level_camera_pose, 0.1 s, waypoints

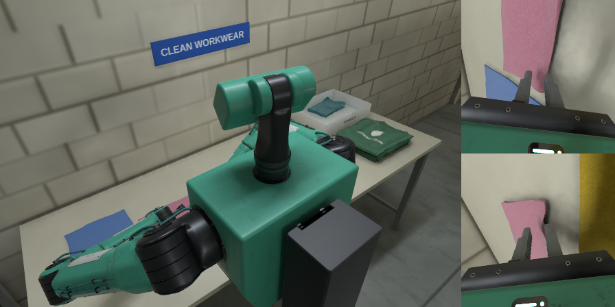R -209 976 956, -36 79 49, 44 61 -66, 22. L -358 979 854, -35 79 49, 44 61 -66, 22. Base. Camera 1025, -3 58 81, 100 5 0
R448744489464579549544561434022 L410745463465579549544561434022 B500500500

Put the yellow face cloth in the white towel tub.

R449739487464580548544560433059 L412739462465580549545560434055 B500499500
